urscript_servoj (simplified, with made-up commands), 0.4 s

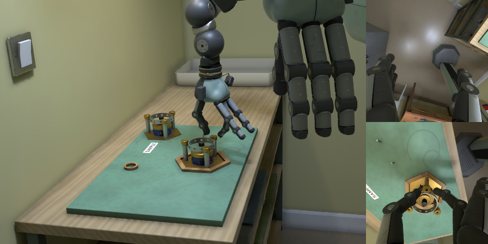R joints 81 65 -106 122 -72 -16 5, 381 -311 94, -1 -1 -100, -77 63 0, 25, tips 0 -22 145, 23 100 131, 0 21 147, -23 98 133. L joints 0 130 4 126 -66 33 -135, 379 412 382, 0 0 -100, 0 -100 0, 126, tips 0 76 145, 23 -74 147, 0 -74 147, -23 -74 147. Torso joints 858. Base. Camera 543 924 540, -6 -95 -32, -99 9 -6
right: servoj([1.4195, 1.1267, -1.8535, 2.1301, -1.2526, -0.2721, 0.0857])
right: rq_move(204)
right: set_thumb([0.000, -0.022, 0.145])
right: set_index([0.023, 0.100, 0.131])
right: set_middle([0.000, 0.021, 0.147])
right: set_ring([-0.023, 0.098, 0.133])
left: servoj([-0.0016, 2.2714, 0.0705, 2.2024, -1.1518, 0.5844, -2.3556])
left: rq_move(0)
left: set_thumb([0.000, 0.076, 0.145])
left: set_index([0.023, -0.074, 0.147])
left: set_middle([0.000, -0.074, 0.147])
left: set_ring([-0.023, -0.074, 0.147])
set_torso([0.858])
set_base([0.000, 0.000, 0.0000])

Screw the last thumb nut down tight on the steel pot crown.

right: servoj([1.4183, 1.1146, -1.8909, 2.1101, -1.2139, -0.2864, 0.0734])
right: rq_move(203)
right: set_index([0.023, 0.103, 0.128])
right: set_middle([0.000, 0.020, 0.147])
right: set_ring([-0.023, 0.102, 0.130])
left: servoj([-0.0021, 2.2703, 0.0698, 2.2035, -1.1511, 0.5824, -2.3549])
